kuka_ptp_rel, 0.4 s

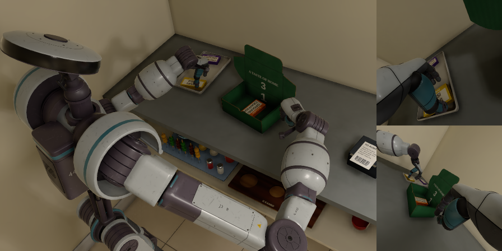R joints 39 56 -38 100 99 -41 -43, 680 -235 1014, 24 35 -91, 51 75 42, 0, tips 16 52 150, 31 66 154, 3 66 156. L joints 33 26 -21 97 1 -89 38, 724 320 915, -4 15 -99, -91 -41 -2, 65, tips 21 -15 153, 30 -101 154, 6 -101 154. Torso joints 567. Base. Camera -268 -944 2215, 40 58 -71, 72 -68 -15

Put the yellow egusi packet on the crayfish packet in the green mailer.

R: PTP_REL {A1 0.02, A2 0.03, A3 -0.03, A4 0.10, A5 -0.11, A6 0.04, A7 0.13}
R: GRIP(0.5)
R: SET_thumb({thumb_x 0.5, thumb_y 10.4, thumb_z -4.1})
R: SET_index({index_x -0.8, index_y -7.3, index_z -2.7})
R: SET_middle({middle_x 0.2, middle_y -3.5, middle_z -1.7})
L: PTP_REL {A1 0.06, A2 -0.06, A3 -0.01, A4 0.00, A5 -0.02, A6 -0.06, A7 0.00}
L: GRIP(65.6)
